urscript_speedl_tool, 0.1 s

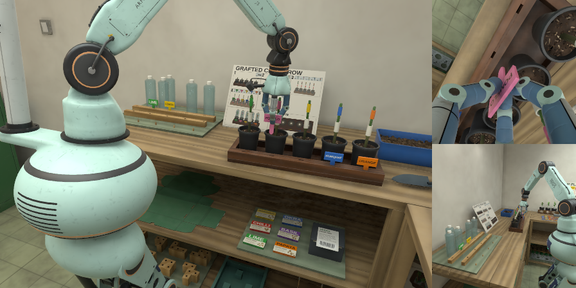R 196 306 945, 0 100 6, 30 -6 95, 0, tips 0 -11 146, 6 4 145, -5 4 145. Base. Camera 474, 1 39 92, 100 -2 0

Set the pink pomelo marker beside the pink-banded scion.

speedl(in_tool([-0.022, -0.032, 0.144, 0.00, 0.00, 0.00]), a=5)
rq_move(233)
set_thumb([0.000, 0.000, 0.000])
set_index([0.000, 0.000, 0.000])
set_middle([0.000, 0.000, 0.000])
set_base([0.000, 0.000, 0.00])
